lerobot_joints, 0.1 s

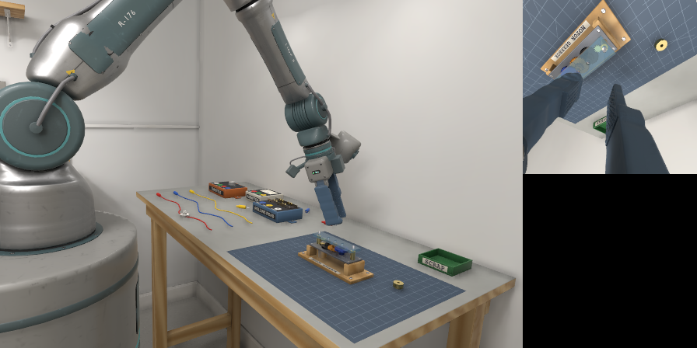R joints 0 34 110 -30 20 81, 624 -47 111, 32 -17 -93, 79 59 16, 36. Torso joints 243. Base. Camera 35 -644 344, 52 84 -17, 85 -52 4
{"j1.pos": 0.5, "j2.pos": 33.9, "j3.pos": 109.9, "j4.pos": -29.9, "j5.pos": 19.8, "j6.pos": 81.3, "grip.pos": 40, "t1.pos": 242.7, "forward.pos": 0.0, "left.pos": 0.0, "turn_left.pos": 0.0}

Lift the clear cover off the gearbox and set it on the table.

{"j1.pos": -1.2, "j2.pos": 34.4, "j3.pos": 108.8, "j4.pos": -43.9, "j5.pos": 27.9, "j6.pos": 110.5, "grip.pos": 40, "t1.pos": 242.7, "forward.pos": 0.0, "left.pos": -0.1, "turn_left.pos": 0.0}
